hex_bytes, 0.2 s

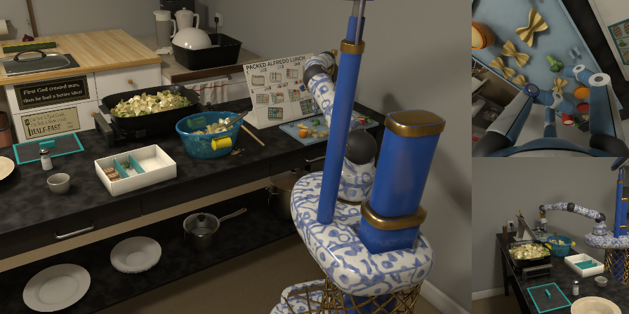R 402 787 1795, 0 100 -1, 65 1 76, 46, tips 0 28 102, 28 16 147, -28 16 147. Base. Camera 1690, 1 50 87, 100 -2 0

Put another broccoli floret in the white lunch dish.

8587CB90A800800800AE2800800800800800800800800800800800800
